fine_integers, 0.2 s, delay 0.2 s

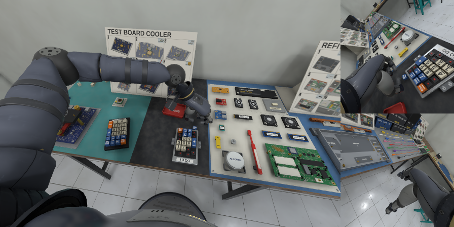R 109 -700 1007, 0 0 -100, 53 -85 0, 96, tips 15 -12 123, 21 106 124, 4 106 125, -13 107 122, -28 104 102. L 444 -48 891, 0 0 -100, 14 99 0, 12, tips 18 -28 107, 17 -66 108, 6 -43 75, -10 -40 66, -22 -39 60. Base. Camera 125 11 1337, 61 10 -78, 16 -99 0
10904,-70047,100700,-30203,-8632,11,9600,1495,-1204,12306,2111,10565,12424,395,10633,12532,-1254,10669,12163,-2815,10436,10223,44350,-4772,89060,-2169,-31300,69,1195,1755,-2799,10655,1749,-6642,10764,630,-4347,7460,-977,-4016,6647,-2159,-3905,6015,0,0,0

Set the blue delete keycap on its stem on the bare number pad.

10880,-70026,100696,-30204,-8633,13,9600,1492,-1200,12307,2112,10562,12425,393,10631,12533,-1256,10665,12164,-2816,10434,10224,44250,-4797,88251,-1895,-31318,68,1180,1756,-2737,10671,1744,-6659,10800,628,-4336,7505,-980,-4022,6676,-2114,-3933,5946,-8,0,-1
